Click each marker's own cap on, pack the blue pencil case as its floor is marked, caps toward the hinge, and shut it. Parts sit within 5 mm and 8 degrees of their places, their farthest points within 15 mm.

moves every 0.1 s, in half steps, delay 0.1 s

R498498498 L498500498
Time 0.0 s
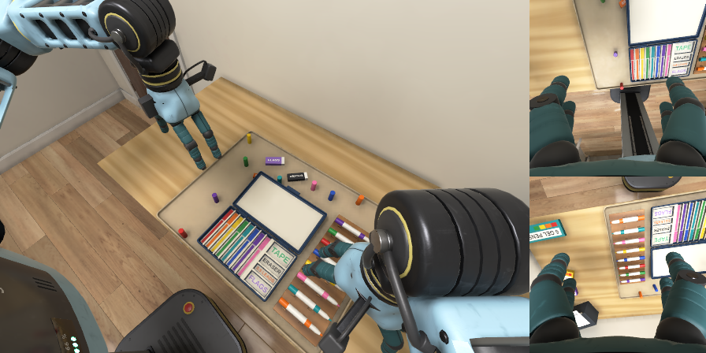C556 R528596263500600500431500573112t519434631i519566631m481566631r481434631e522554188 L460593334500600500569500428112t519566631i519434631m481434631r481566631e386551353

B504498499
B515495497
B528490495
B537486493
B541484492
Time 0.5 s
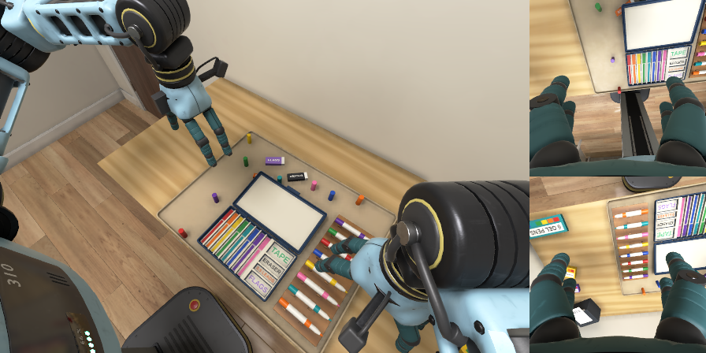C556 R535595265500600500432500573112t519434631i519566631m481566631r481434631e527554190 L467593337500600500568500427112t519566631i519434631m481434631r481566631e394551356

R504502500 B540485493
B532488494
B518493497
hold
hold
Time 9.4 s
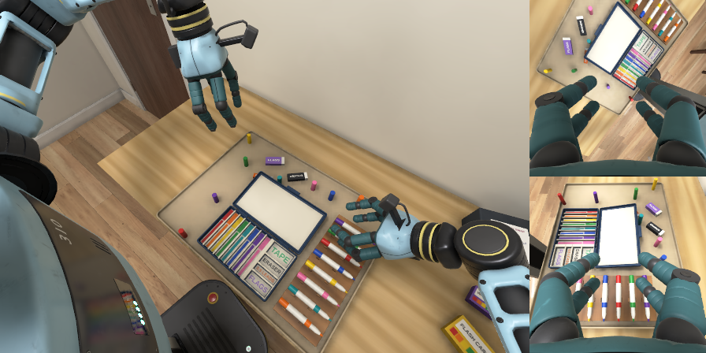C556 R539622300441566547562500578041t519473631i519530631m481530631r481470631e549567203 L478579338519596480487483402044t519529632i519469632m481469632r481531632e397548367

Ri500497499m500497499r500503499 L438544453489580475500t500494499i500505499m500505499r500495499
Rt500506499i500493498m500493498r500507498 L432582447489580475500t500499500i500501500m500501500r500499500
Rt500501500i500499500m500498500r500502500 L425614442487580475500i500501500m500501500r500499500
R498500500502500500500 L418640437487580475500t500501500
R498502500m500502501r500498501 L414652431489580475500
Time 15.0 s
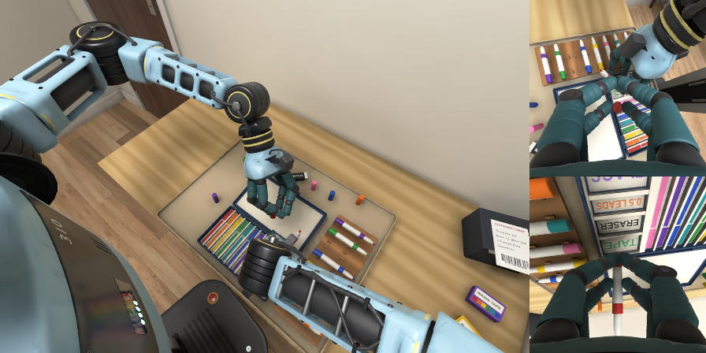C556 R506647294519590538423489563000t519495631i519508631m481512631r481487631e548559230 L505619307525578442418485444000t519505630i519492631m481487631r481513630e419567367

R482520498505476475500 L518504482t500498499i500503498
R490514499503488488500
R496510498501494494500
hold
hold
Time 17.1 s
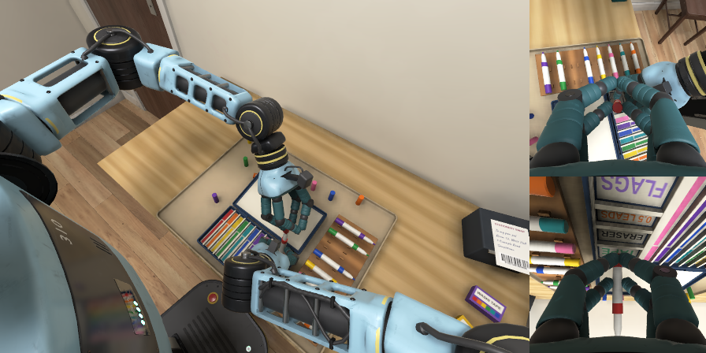C556 R504651294526586544414500551000t519495631i519508631m481512631r481487631e545563238 L511622300527578443422484440000t519505630i519492630m481487631r481513630e427568365

R498506500 L495538493
L495532494
L497524494i500503499
R500500498 L498514496
L498508498
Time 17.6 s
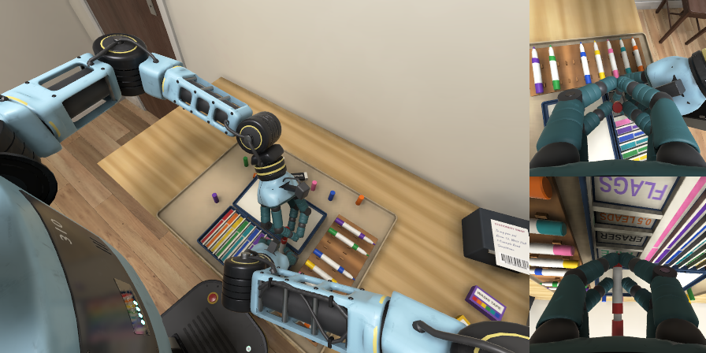C556 R503652294526586544414500551000t519495631i519508631m481512631r481487631e545564238 L510629299527577443422484440000t519505630i519492630m481487631r481513630e428571364

hold
hold
hold
L498498498
hold
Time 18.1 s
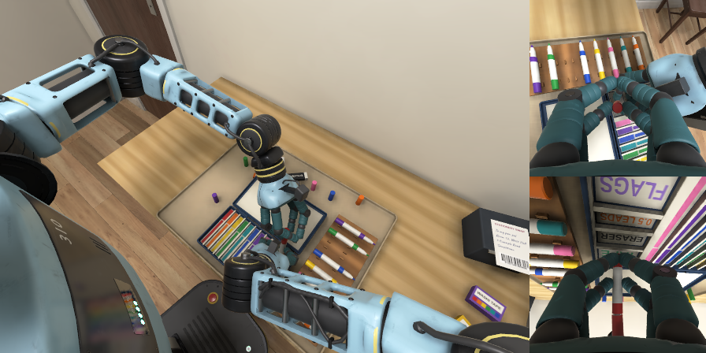C556 R504652294526586544414500551000t519495631i519508631m481512631r481487631e545564238 L510630299528577443422484440000t519505630i519492630m481487631r481513630e428572364

L498496498t500502500i500500499m500503499r500497499
L500492500t500507501i500495500m500499500r500501500
L500486502t500510501i500492501m500497501r500503501
L500478502
L500472502t500505500m500498500r500502500
L500470502m500499500r500501500
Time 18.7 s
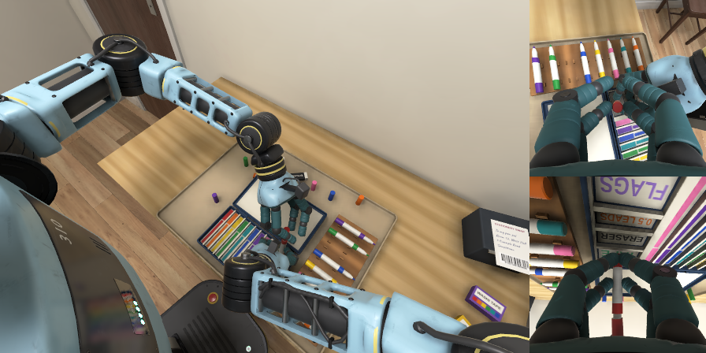C556 R504652294526586544414500551000t519495631i519508631m481512631r481487631e545564238 L510628300528577443422484440012t519514631i519486631m481485631r481515631e428571364

L500478502
L500488500
hold
hold
hold
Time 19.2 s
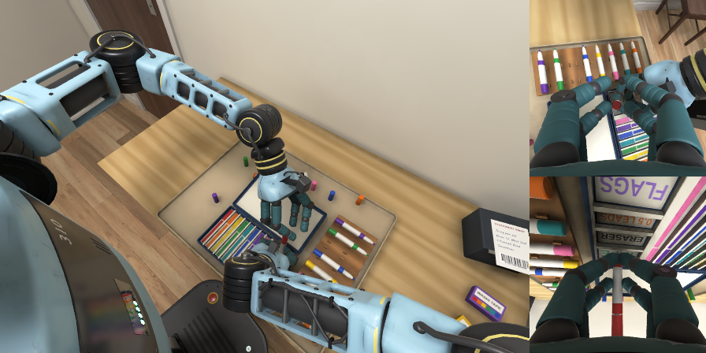C556 R504652294526586544414500551000t519495631i519508631m481512631r481487631e545564238 L511624300528577443422484440016t519516631i519484631m481484631r481516631e427570365

L500500498t500495500i500505500m500505500r500495500
L500500498498500500500
L500504498t500495500i500505500m500505500r500495500
L498510496t500495500i500505500m500505500r500495500
L498516496t500495500i500505500m500505500r500495500
L498520496t500495500i500505500m500505500r500495500
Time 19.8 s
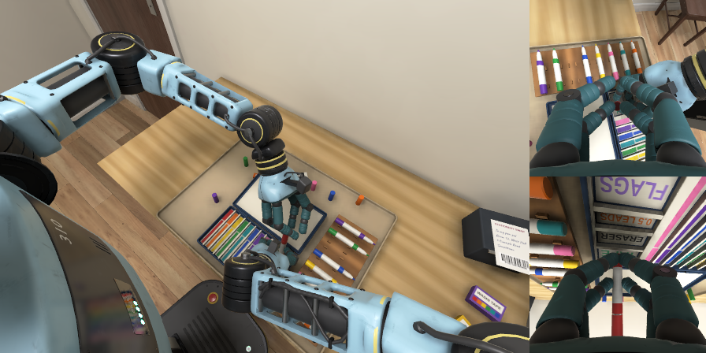C556 R504652294526586544414500551000t519495631i519508631m481512631r481487631e545564238 L511625300527577442422483440003t519509631i519490631m481490631r481510631e428570365

L498520496t500496500i500505500m500505500r500495500
R500500500 L498520496t500497499i500506498m500505498r500495498
L496522496t500493497i500511495m500511495r500489495
Ri500497498 L498526496500500500500t500496498i500506497m500506498r500493497
hold
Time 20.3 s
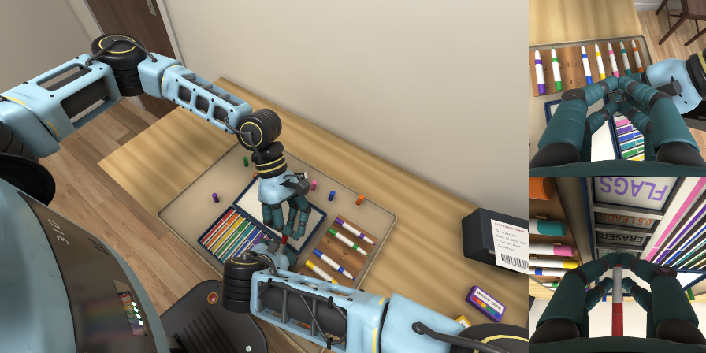C556 R503652294526586544414500551000t519495631i519508631m481512631r481487631e545564238 L511627300528577442422484440000t519506631i519494631m481494630r481508631e428571364

L497520494r500493498
L497512494
R500500498 L497500494
L500484498
L500470500
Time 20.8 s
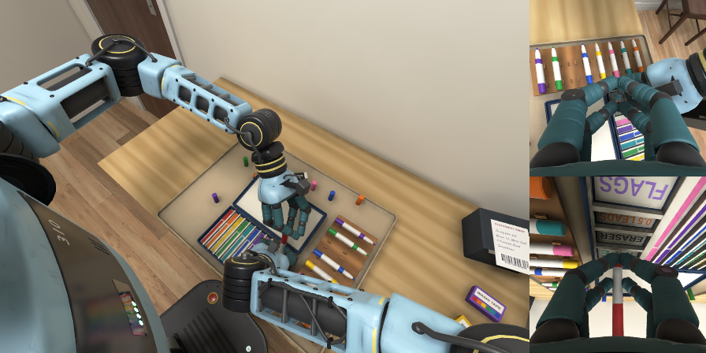C556 R503652294526586544414500551000t519495631i519508630m481512631r481487631e545564238 L511627300528577443422484440000t519506631i519494631m481494631r481508631e428571364

L500470500t500497499i500505498
R498498498 Lt500498499
hold
Lr500495498
L500498500
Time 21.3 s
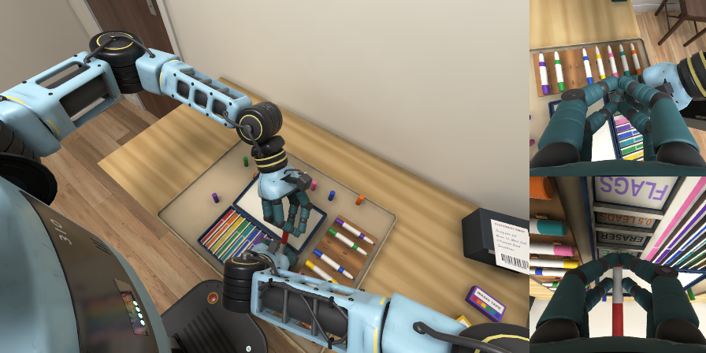C556 R503652294526586544414500551000t519495631i519508630m481512631r481487631e545564238 L511623300528577442422483440000t519506631i519494631m481494631r481506631e427570365

Li500504498m500505498
R498500498
R498496498i500496499 L498496498t500500499i500502498m500502498r500497498
R498492498 L498492500t500507500i500494500m500494500r500505500
R498482498 L495484511502496500500t500515500i500485500m500485500r500514500
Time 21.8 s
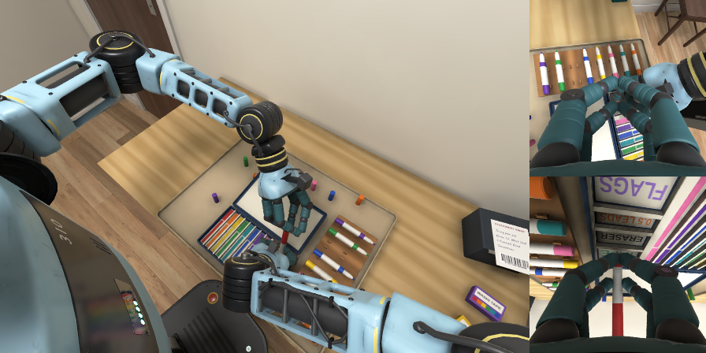C556 R503651294526586544414500551000t519495631i519508630m481512631r481487631e545564238 L511623300528577442422483440000t519507631i519493631m481493631r481507631e427570365

R496474500498500502500 L489472529504494500500t500517500i500483500m500483500r500517500e475478511
R482470504491500507500 L479466559506488497500t500512500i500487500m500487500r500513500e452474518
R463474512480500516500 L466470592508482497500t500505500e426474523
R438478523465502528500 L458480622510474497500m500498500
R413478534450502542500 L452490640510472497500
